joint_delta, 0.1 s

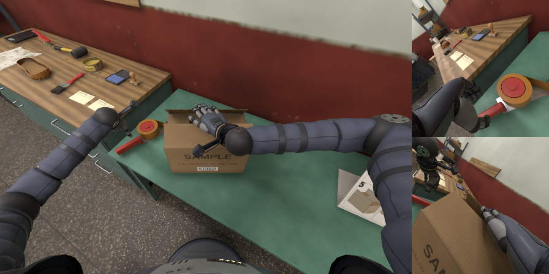R joints 75 33 -99 120 11 -63 84, 518 4 987, 34 17 -93, 84 39 38, 30, tips 56 104 75, 27 143 97, 4 154 102, -18 143 101, -40 123 85. L joints 33 44 -37 90 21 -75 72, 611 361 883, 9 -11 -99, -75 -66 1, 45, tips 15 -17 124, 21 -77 125, 4 -77 125, -12 -78 121, -27 -80 110. Torso joints 757. Base. Head 0 52. Camera 126 0 1461, 62 0 -79, 0 -100 0

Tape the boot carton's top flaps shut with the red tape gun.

R456489478450430536517501t500500500i500500500m500501499r500502497l500500501 L500494495485490510512501t500500500i500500500m500500500r500500500 T501 E500499
